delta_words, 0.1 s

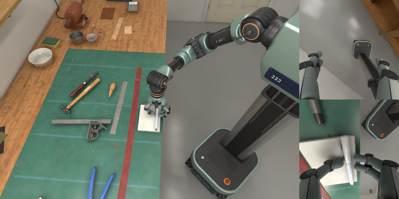R 38 882 498, 3 98 -18, 99 -6 -14, 21, tips 0 -20 129, 12 18 130, -12 18 131. L 579 548 34, 0 100 0, -65 0 76, 126, tips 0 75 145, 12 -74 147, -12 -74 147. Camera 899, 0 83 56, 100 0 0

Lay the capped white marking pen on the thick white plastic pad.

R up 2 open 1t500499500i500503501m500502500 L right 0 tipaway 0
